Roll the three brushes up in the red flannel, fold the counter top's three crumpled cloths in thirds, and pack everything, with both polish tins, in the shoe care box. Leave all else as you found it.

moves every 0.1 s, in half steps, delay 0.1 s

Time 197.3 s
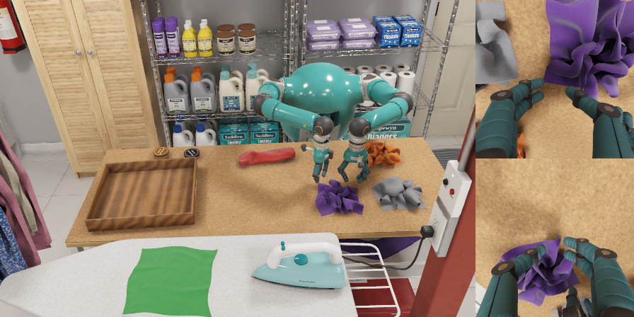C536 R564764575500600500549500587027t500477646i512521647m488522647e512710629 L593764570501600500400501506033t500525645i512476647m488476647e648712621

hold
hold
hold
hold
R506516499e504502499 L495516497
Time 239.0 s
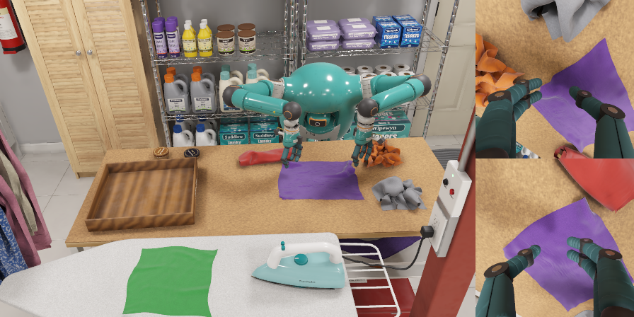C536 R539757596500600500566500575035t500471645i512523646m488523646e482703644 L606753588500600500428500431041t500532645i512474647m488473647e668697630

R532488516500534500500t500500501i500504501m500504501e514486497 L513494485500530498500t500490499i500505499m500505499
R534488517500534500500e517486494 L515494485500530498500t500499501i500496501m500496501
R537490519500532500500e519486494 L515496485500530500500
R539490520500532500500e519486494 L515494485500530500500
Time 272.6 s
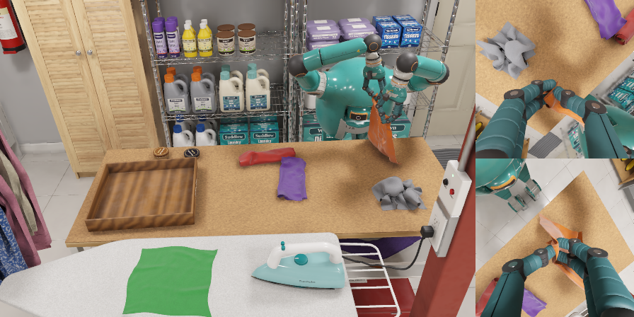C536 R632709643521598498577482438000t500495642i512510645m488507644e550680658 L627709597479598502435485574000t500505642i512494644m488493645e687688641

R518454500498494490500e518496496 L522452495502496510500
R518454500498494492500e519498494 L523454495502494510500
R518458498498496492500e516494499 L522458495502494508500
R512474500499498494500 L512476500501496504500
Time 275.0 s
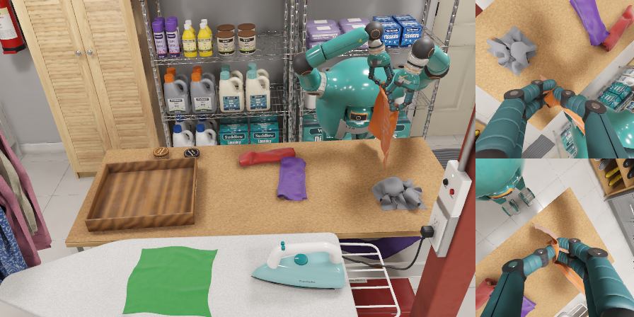C536 R636699643527596497578476442000t500495642i512509645m488507644e554679657 L631699597473596503433479571000t500505642i512494644m488493645e687684643

hold
hold
hold
hold
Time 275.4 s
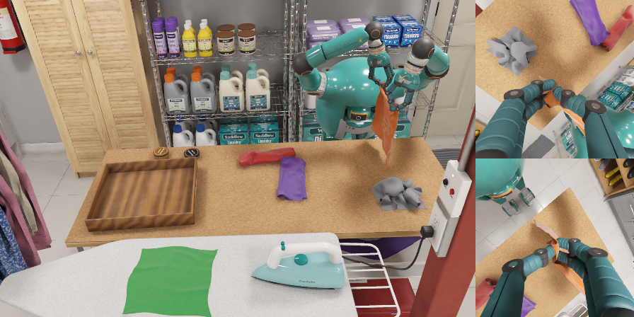C536 R636699643527596497578476442000t500495642i512509645m488507644e554679657 L631699597473596503433479571000t500505642i512494644m488493645e687684643

hold
hold
hold
hold
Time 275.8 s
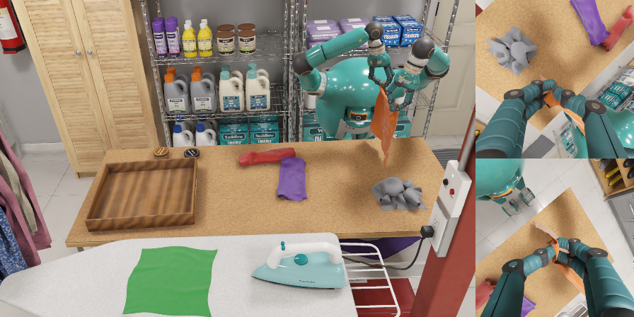C536 R636699643527596497578476442000t500495642i512509645m488507644e554679657 L631699597473596503433479571000t500505642i512494644m488493645e687684643

hold
hold
hold
hold
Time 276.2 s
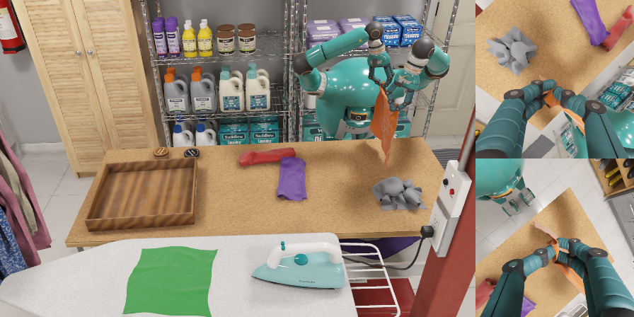C536 R636699643527596497578476442000t500495642i512509645m488507644e554679657 L631699597473596503433479571000t500505642i512494644m488493645e687684643

hold
hold
hold
hold
hold
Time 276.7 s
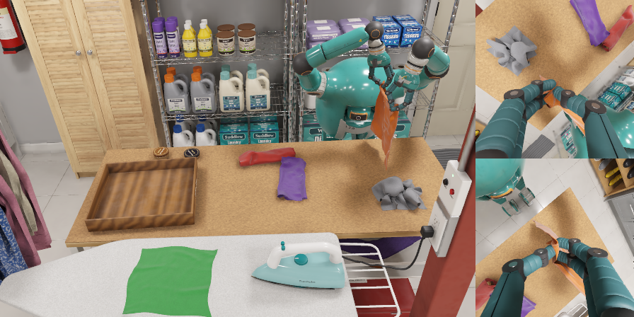C536 R636699643527596497578476442000t500495642i512509645m488507644e554679657 L631699597473596503433479571000t500505642i512494644m488493645e687684643

hold
hold
hold
R526516497500500502500 L526502497
R551530491501500506500 L550502494
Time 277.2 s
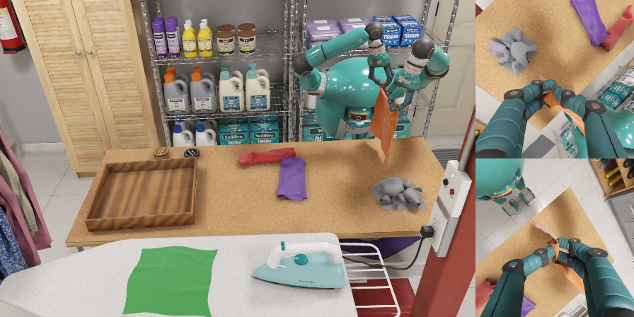C536 R636700643527596497578476442000t500495642i512509645m488507644e556679656 L631699597473596503433479571000t500505642i512494644m488493645e689685643

R557536488502500508500 L556504494
R543534491499500506500 L544506497
R525532495499500504500 L526506499
R514530497499500504500 L514508499
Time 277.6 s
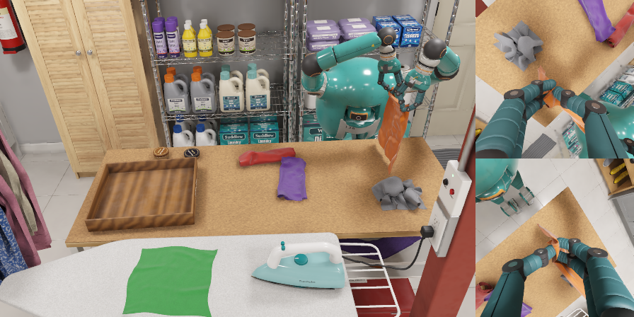C536 R647708641522598498579481442000t500495642i512509645m488507644e565680653 L643701595473596502433479571000t500504642i512494644m488493645e698686642

R502528500501500506500 L500512500
R490526502501500506500e494502499 L488516500
R478524503501500506500 L476520501
R468522505501500506500 L466526503
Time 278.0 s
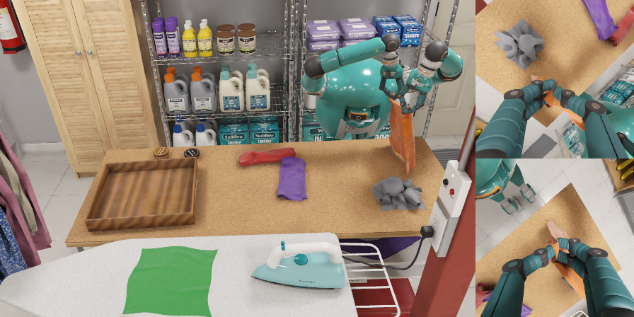C536 R646714641518598498580485442000t500495642i512509645m488507644e564681652 L641704596473596503433479571000t500505642i512494644m488493645e699687641

R464526503501500506500 L462528502e489506496
R464526503501500506500 L462530502
R466526505502500508500 L462530504
R468528505500500508500 L464532503
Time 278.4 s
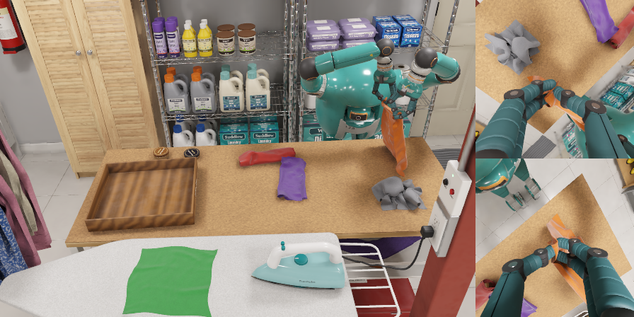C536 R638720642513599499580489442000t500495642i512509645m488507644e559683652 L632711596473596503433479571000t500505642i512494644m488493645e697689640

R466530503500500510500 L464534503500500502500
R466532503502500510500 L460536504
R464534503502500510500e476508503 L460536502
R462534504502500510500e475506505 L458538503500500502500
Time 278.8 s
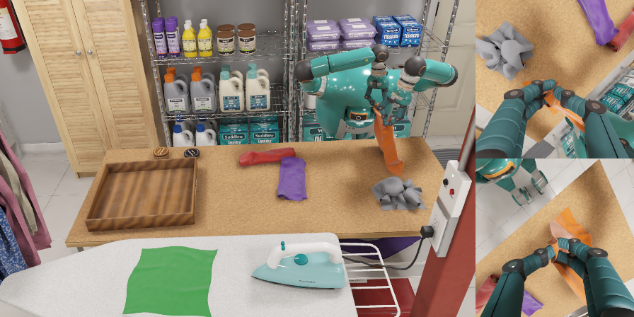C536 R630727642506600500581495442000t500495642i512509645m488507644e554686652 L624718597472596503433478571000t500505642i512494644m488493645e694693638

R464534505500500510500 L456540503
R464534503500500510500 L458540503
R462536504502500508500 L458542503500500502500
R462536504502500508500 L456542503
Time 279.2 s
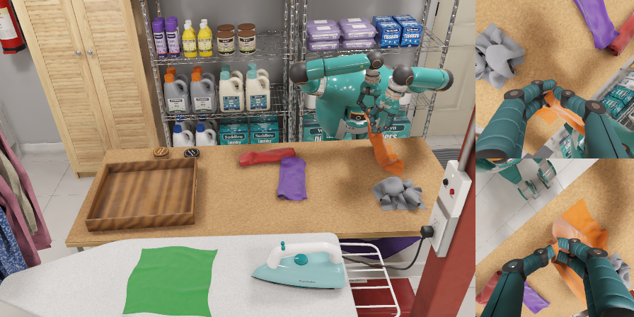C536 R622735643499600500581501442000t500495642i512509645m488507644e548688653 L614727598471596503433477571000t500505642i512494644m488493645e689697636

R462536504502500510500 L454542504498500502500
R462536506502500510500 L456542503
R464534505500500510500 L458542505
R464534503500500510500 L458540505500500502500
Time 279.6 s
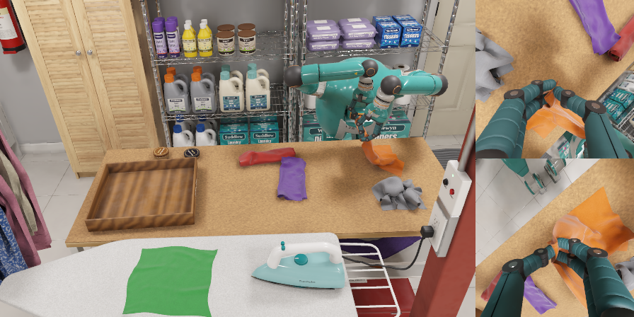C536 R613742644492600501581507442000t500495642i512509645m488507644e543691653 L604736599470595503434477571000t500505642i512494644m488493645e684701635

R464534503502500510500 L458540503501500504500
R464534503502500510500 L456542503501500506500
R462536506500500510500e483510506 L456544503499500506500
R462536506500500512500e483508506 L456544503499500506500
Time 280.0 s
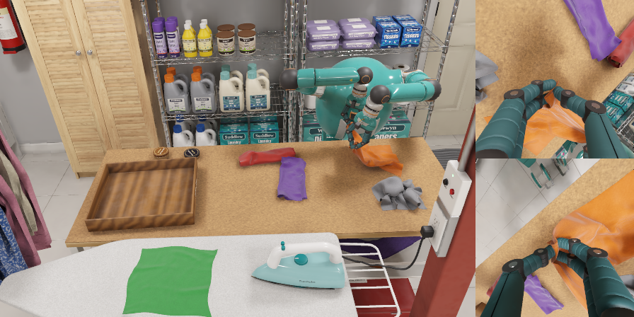C536 R605750645484599502580514442000t500495642i512509645m488507644e539694653 L595746600467594503434474571000t500505642i512494644m488493645e678706634

R464536503500500512500e484510503 L454542506499500506500
R464536503502500512500 L454542506499500506500
R464534505502500510500 L456542503501500506500
R466534503500500510500 L458540503501500506500
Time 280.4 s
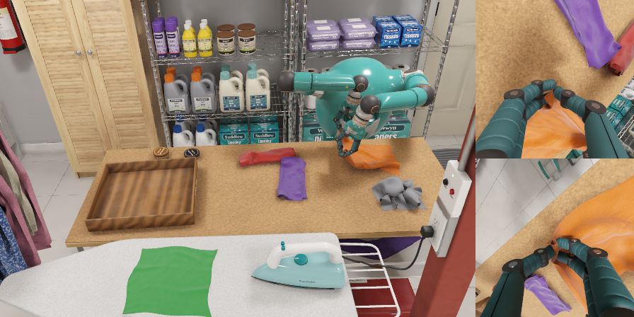C536 R597758646476597503579521442000t500495642i512509645m488507644e536697654 L585755601463593504436471571000t500504642i512494644m488493645e672712633

R468532503500500512500 L462538504499500506500
R470530504502500512500 L466536503499500504500
R472526504502500508500 L468534503501500504500
R474524503 L470532502
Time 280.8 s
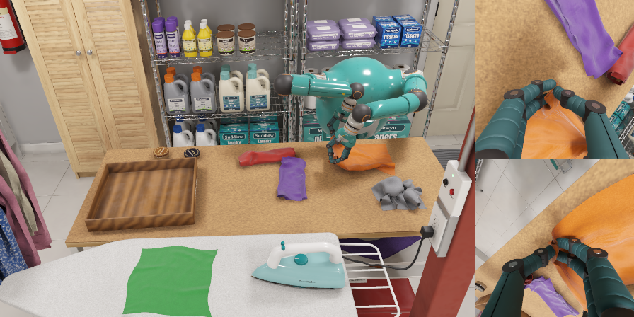C536 R591764646469595503577527443000t500495642i512509645m488507644e534701654 L578762601460591504437469571000t500504642i512494644m488493645e666717634

R476524503500500502500 L472528502
R478522503499500504500 L474528503498500502500
R480520502 L478526503
R482518504500500502500 L482524500
